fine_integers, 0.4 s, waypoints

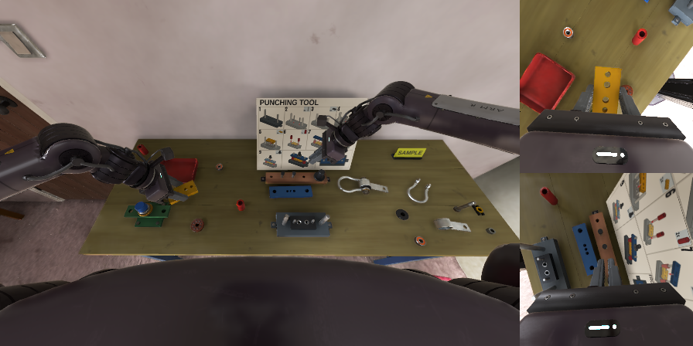R 506 -191 154, 9 41 -91, 98 -20 0, 7. L 381 257 149, 18 -29 -94, -87 -50 0, 46. Base. Head 0 57. Camera 125 1 653, 54 0 -84, 0 -100 0
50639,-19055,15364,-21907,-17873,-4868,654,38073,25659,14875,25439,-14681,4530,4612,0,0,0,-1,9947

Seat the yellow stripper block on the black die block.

50668,-19098,15347,-21909,-17873,-4866,827,35624,10626,15736,23696,-16886,4183,3609,-1,-13,4,20,9923
